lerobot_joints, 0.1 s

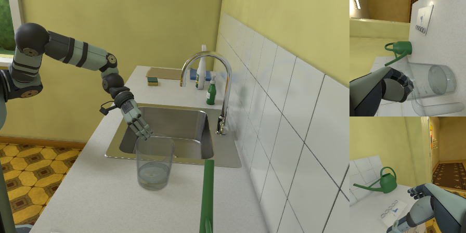R joints 149 42 79 132 65 12 60, 465 -67 1218, 45 74 -50, 85 -53 -3, 81, tips 13 -10 103, 18 89 104, 3 90 105, -11 90 102. L joints 133 -9 -64 109 -66 24 -53, 550 408 1061, 45 44 -77, -82 54 -17, 0, tips 16 -44 99, 17 -54 104, 4 -50 105, -10 -48 100. Torso joints 703. Camera 1163 -70 1487, -65 64 -42, 68 73 7
{"right_j1.pos": 149.2, "right_j2.pos": 42.3, "right_j3.pos": 78.7, "right_j4.pos": 131.7, "right_j5.pos": 65.2, "right_j6.pos": 11.9, "right_j7.pos": 60.2, "right_grip.pos": 100, "right_thumb_x.pos": 12.5, "right_thumb_y.pos": -10.3, "right_thumb_z.pos": 103.3, "right_index_x.pos": 17.8, "right_index_y.pos": 89.0, "right_index_z.pos": 104.3, "right_middle_x.pos": 3.3, "right_middle_y.pos": 89.6, "right_middle_z.pos": 105.3, "right_ring_x.pos": -10.6, "right_ring_y.pos": 89.9, "right_ring_z.pos": 102.2, "left_j1.pos": 133.1, "left_j2.pos": -9.0, "left_j3.pos": -64.3, "left_j4.pos": 109.1, "left_j5.pos": -66.3, "left_j6.pos": 24.2, "left_j7.pos": -52.8, "left_grip.pos": 0, "left_thumb_x.pos": 16.3, "left_thumb_y.pos": -44.0, "left_thumb_z.pos": 98.7, "left_index_x.pos": 16.9, "left_index_y.pos": -54.2, "left_index_z.pos": 104.5, "left_middle_x.pos": 4.3, "left_middle_y.pos": -50.2, "left_middle_z.pos": 105.4, "left_ring_x.pos": -10.2, "left_ring_y.pos": -48.4, "left_ring_z.pos": 100.4, "t1.pos": 703.1}

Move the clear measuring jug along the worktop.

{"right_j1.pos": 149.1, "right_j2.pos": 42.3, "right_j3.pos": 78.7, "right_j4.pos": 131.7, "right_j5.pos": 65.2, "right_j6.pos": 11.9, "right_j7.pos": 60.2, "right_grip.pos": 100, "right_thumb_x.pos": 12.5, "right_thumb_y.pos": -10.3, "right_thumb_z.pos": 103.3, "right_index_x.pos": 17.8, "right_index_y.pos": 89.0, "right_index_z.pos": 104.3, "right_middle_x.pos": 3.3, "right_middle_y.pos": 89.6, "right_middle_z.pos": 105.3, "right_ring_x.pos": -10.6, "right_ring_y.pos": 89.9, "right_ring_z.pos": 102.2, "left_j1.pos": 133.2, "left_j2.pos": -6.9, "left_j3.pos": -63.9, "left_j4.pos": 113.0, "left_j5.pos": -68.8, "left_j6.pos": 27.6, "left_j7.pos": -59.1, "left_grip.pos": 0, "left_thumb_x.pos": 13.7, "left_thumb_y.pos": -57.4, "left_thumb_z.pos": 90.5, "left_index_x.pos": 17.1, "left_index_y.pos": -46.1, "left_index_z.pos": 102.1, "left_middle_x.pos": 4.1, "left_middle_y.pos": -32.6, "left_middle_z.pos": 94.6, "left_ring_x.pos": -10.2, "left_ring_y.pos": -48.3, "left_ring_z.pos": 100.4, "t1.pos": 703.1}
